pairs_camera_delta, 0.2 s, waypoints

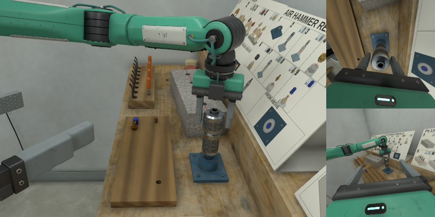R -127 9 284, 56 -33 76, 83 28 -48, 110. L 124 29 661, -1 88 48, 97 14 -22, 59. Base. Camera 498, 1 -88 -48

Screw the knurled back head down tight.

R: position x=+0 y=+0 z=+0 rotation rx=+0.0 ry=+0.0 rz=-0.1 | L: position x=+0 y=+0 z=+0 rotation rx=+0.9 ry=-24.3 rz=-13.3 | base forward=+0 left=+0 turn_left=+0.0
